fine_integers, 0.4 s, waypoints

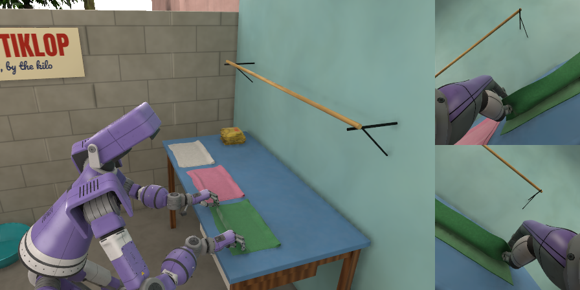R 601 -164 827, 73 -1 -68, 68 0 73, 0, tips 17 45 122, 18 58 126, 4 54 125, -13 50 121. L 605 149 827, 73 -1 -68, -68 1 -73, 0, tips 17 -50 121, 23 -58 126, 4 -53 124, -13 -52 122. Base. Camera 111 -1149 1804, 32 85 -42, 94 -35 3
60144,-16377,82745,17454,17259,7400,0,1739,4541,12155,1757,5788,12586,426,5431,12461,-1267,5027,12144,60520,14942,82734,-17287,17514,-7599,0,1679,-5002,12082,2289,-5820,12586,384,-5317,12387,-1269,-5155,12161,0,0,0

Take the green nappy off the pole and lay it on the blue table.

60144,-16381,82744,17456,17262,7400,2351,1438,2706,12432,2095,6515,12560,417,6606,12518,-1272,6572,12126,60527,14949,82740,-17290,17510,-7595,2422,1468,-2566,12393,2098,-6494,12564,402,-6586,12532,-1242,-6484,12154,-1,0,0
